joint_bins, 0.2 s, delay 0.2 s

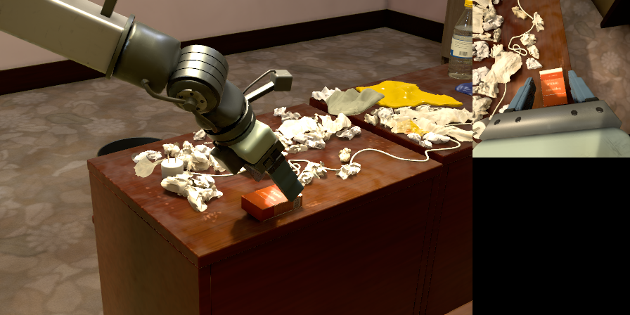R joints 92 65 145 145 32 -38 126, 99 -828 497, 31 -50 -81, -85 -53 1, 66. Camera -736 -714 927, 90 -6 -43, -7 -100 0

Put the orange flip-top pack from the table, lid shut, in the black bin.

128 128 129 129 128 128 128 180
